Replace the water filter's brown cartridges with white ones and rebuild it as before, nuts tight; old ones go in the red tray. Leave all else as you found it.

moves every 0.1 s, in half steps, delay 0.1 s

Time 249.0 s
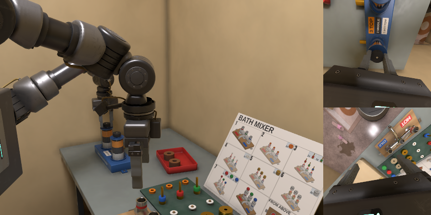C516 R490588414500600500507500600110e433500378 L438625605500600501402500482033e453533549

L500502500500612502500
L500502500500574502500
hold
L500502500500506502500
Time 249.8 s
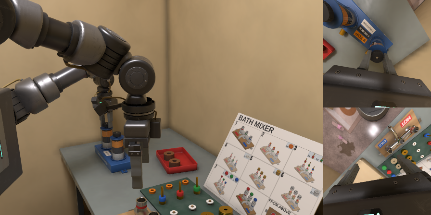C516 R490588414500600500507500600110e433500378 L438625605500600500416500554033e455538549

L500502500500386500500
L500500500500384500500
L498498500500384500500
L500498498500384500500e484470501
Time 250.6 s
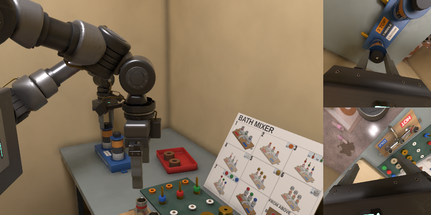C516 R490588414500600500507500600110e434500378 L438626605499600500440500420042e449528549

L500498500502384500500
L500498500502384500500
L500498498500384500500e472474506
L500500498500386498500
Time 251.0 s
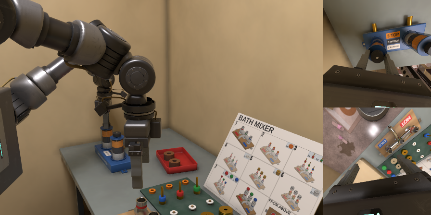C516 R490588414500600500507500600110e434500378 L438626605499600500517500401042e445523550

L500500500502384500500
L498500502502384500500
L500500500500384500500e471478510
L500500500500386500500
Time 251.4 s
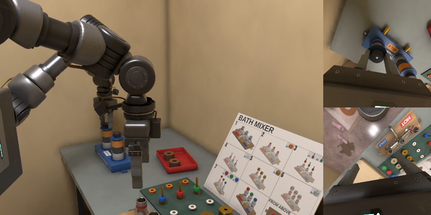C516 R490588414500600500507500600110e433500378 L438626605499600500583501444042e440519552

L500498500500386500500
L498498500502384500500
L500498498502384500500e467482511
L500500498500386500500
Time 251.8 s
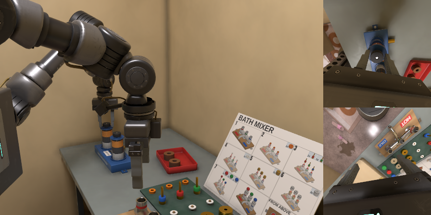C516 R490588414500600500507500600110e433500378 L438626605500600500598500521042e434515554

L500500498500384500500
L500500500500400500486
L500500500500474500500
L500500500500558500500
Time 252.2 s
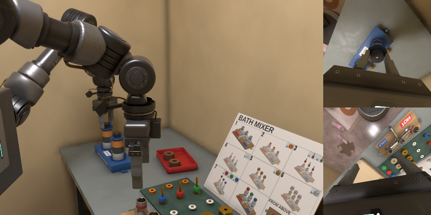C516 R490588414500600500507500600110e433500378 L438626605499600500555500583042e428512556

L500500500500606500500
L500500500500618500500e529512488
L500500500500620500500
L500500500500618500495
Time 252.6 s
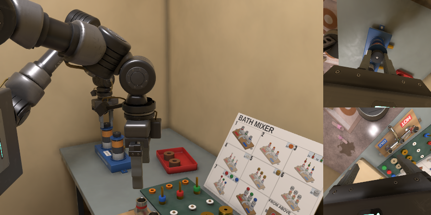C516 R490588414500600500507500600110e433500378 L438626605500600500591500542032e432514555

L500500500500616500500
L500500500500618500500e527518489
L500500500500618500500
L500500500500616500500
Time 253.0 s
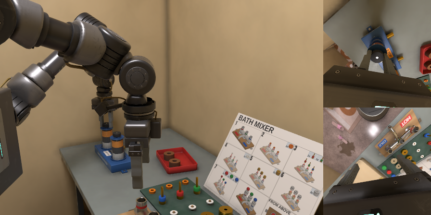C516 R490588414500600500507500600110e433500378 L438626605500600500592500462032e438517552

L500500500500618500500
L500500500500618500500e524520493
L500500500500618500500
L500500500500618500500
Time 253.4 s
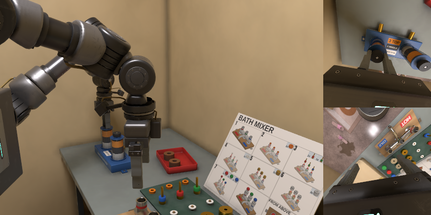C516 R490588414500600500507500600110e433500378 L438626605500600500535500406032e443522551

L500500500500618502500
L502500500500618502500e519524496
L502500500500618502500
L500500500500618500500
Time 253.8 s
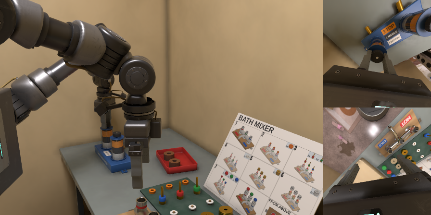C516 R490588414500600500507500600110e433500378 L438626605499600500456500410032e448527549

L500500500500618500500
L500500500500614500500
L500500500498576500500
hold
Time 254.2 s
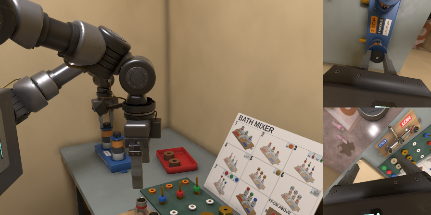C516 R490588414500600500507500600110e433500378 L438626605500600501405500469033e452532549

hold
hold
L500500500502512500490e500496498
L500500500502524500500
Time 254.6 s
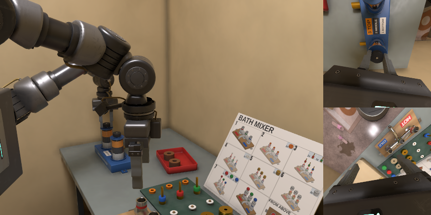C516 R490588414500600500507500600110e433500378 L438626605500600500402500481032e452533549

L500500500500534500500
L500500500500540500500
L500500500500542500500
L500500500500540502500
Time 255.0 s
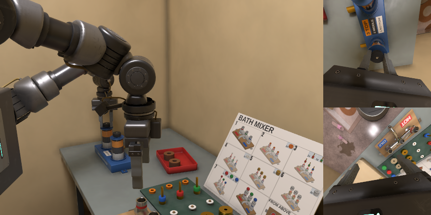C516 R490588414500600500507500600110e434500378 L438626605500600500400500500033e453534549

L500500500500536502500
L500500500500530500500
L500500500500518500500
hold
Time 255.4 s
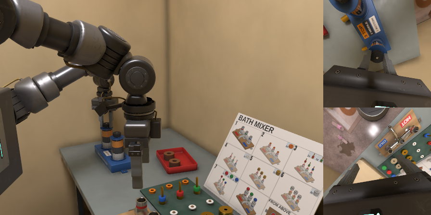C516 R490588414500600500507500600110e434500378 L438626605500600500403500524032e454536549

hold
L500500500500502500518
hold
hold
hold
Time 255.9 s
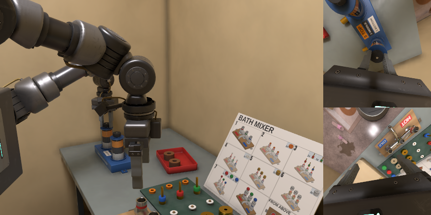C516 R490588414500600500507500600110e434500378 L438626605500600500404500527036e454536549

hold
hold
L500498498500498500500
L500486498500494500500
L500472498500490500500
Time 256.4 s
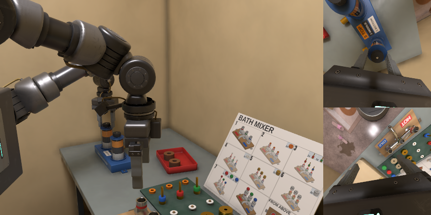C516 R490588414500600500507500600110e434500378 L438626605500600500404500526050e454536549

L498450498500482500500
L497434495500474500540
L494434490500474500540e480448481
L491446486500476500540
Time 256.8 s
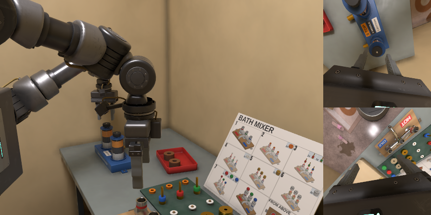C516 R490588414500600500507500600110e434500378 L438615604500600500401500513050e452530546

L488452479500474500540
L486452472500470500540
L481452465500468500531
L480454461500468500500
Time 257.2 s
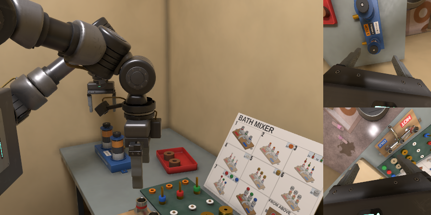C516 R490588415500600500507500600110e433500378 L435605600500600500400500493090e450521541

L482462468500476500500
L489476477500484502500
L494490489498492502500
hold
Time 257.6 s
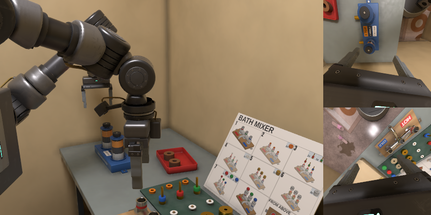C516 R490588414500600500507500600110e433500378 L432599594499600501402500478104e449516535

L500500502
hold
hold
hold
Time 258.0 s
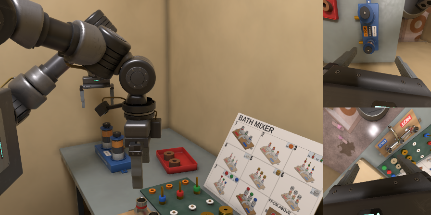C516 R490588414500600500507500600110e433500378 L432599594499600500403499478109e449515535

hold
hold
hold
hold
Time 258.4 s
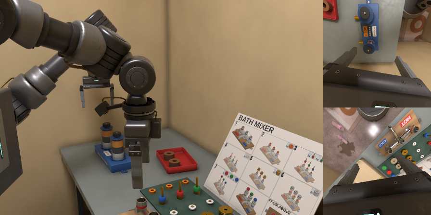C516 R490588414500600500507500600110e433500378 L432599594499600500403499478109e449515535

hold
hold
hold
hold
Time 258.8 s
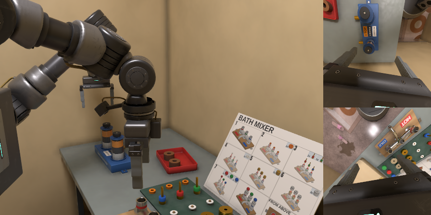C516 R490588414500600500507500600110e433500378 L432598594499600500403499478109e449515535

done
